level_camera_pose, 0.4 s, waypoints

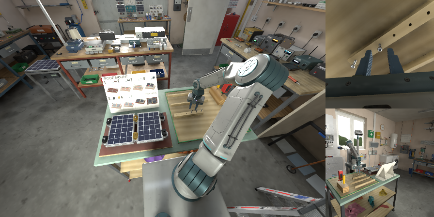R 234 635 551, 0 100 -1, -94 0 35, 29. Base. Camera 737, 0 76 65, 100 0 0
R558659388500600499406500535029 B500500500

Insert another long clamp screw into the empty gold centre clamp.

R558663388500600499406500535024
